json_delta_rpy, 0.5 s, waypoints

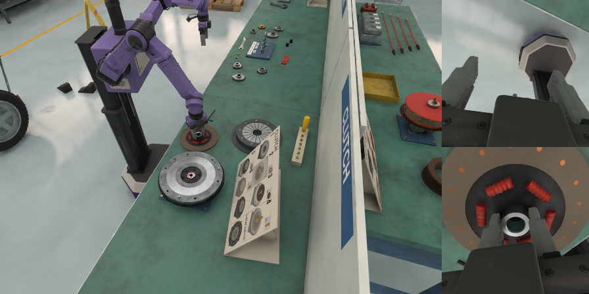R 456 -307 26, 0 0 -100, -82 -57 0, 35. L 401 366 211, 0 0 -100, 0 -100 0, 94. Base. Camera 688 -1233 927, -9 68 -73, 99 10 -2

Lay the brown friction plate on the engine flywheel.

{"right": {"position": {"x": 0.5, "y": -12.6, "z": 39.1}, "rotation": {"roll": 0.1, "pitch": 0.1, "yaw": 0.0}, "grip": 0.01}, "left": {"position": {"x": 0.5, "y": -0.2, "z": 0.1}}, "base": {"forward": 0.2, "left": 0.0, "turn_left": 0.0}}
